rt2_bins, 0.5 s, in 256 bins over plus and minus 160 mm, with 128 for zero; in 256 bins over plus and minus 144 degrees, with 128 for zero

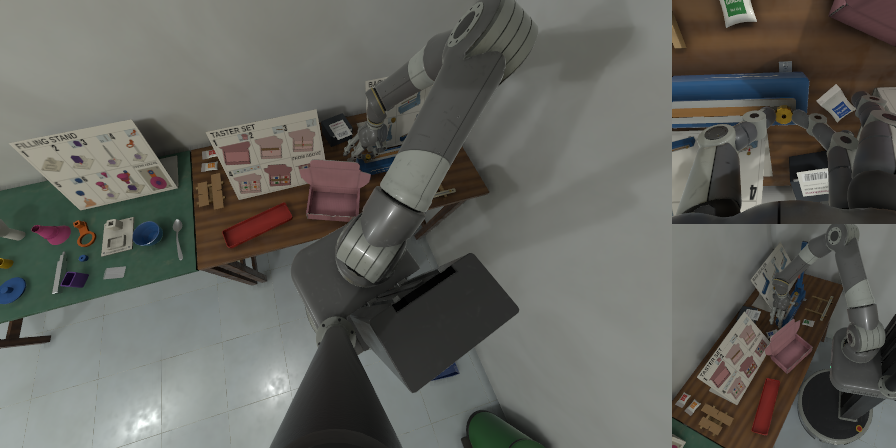R 464 -319 105, 0 0 -100, 34 94 0, 20, tips 0 -23 175, 30 94 176, 0 20 177, -30 94 176. Camera -11 128 911, 31 -19 -93, -51 -86 0

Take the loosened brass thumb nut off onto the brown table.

0 128 128 131 128 128 138 247 128 128 128 128 128 128 128 128 128 128 128 128
